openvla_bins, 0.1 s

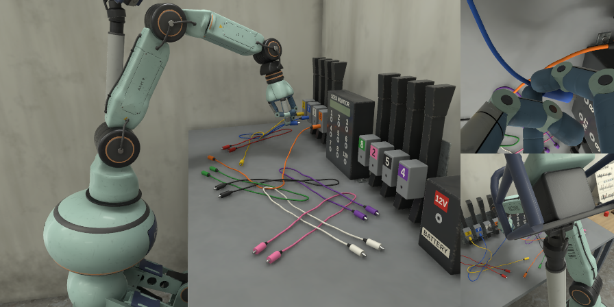R 198 -100 1236, 31 93 20, 85 -17 -51, 14, tips 0 28 102, 8 -1 135, -8 -1 135. Base. Camera 447, -6 -94 -33

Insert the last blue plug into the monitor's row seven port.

133 142 119 126 106 124 25 128 128 128 128 128 128 128 128 128 128 128 128
